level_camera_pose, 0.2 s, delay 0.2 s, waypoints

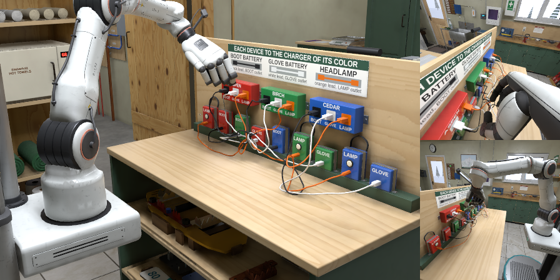R 44 317 1644, 33 89 31, 56 8 -83, 16, tips 24 40 155, 24 93 157, 9 62 105, -14 57 93, -31 55 85. Base. Camera 570, -1 30 95, 100 2 0
R511579661533589531556508417016t500500500i500500500m500500500r500500500l500500500 B500500500

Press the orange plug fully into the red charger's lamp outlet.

R499574652533589531555509417051t498474521i498523520
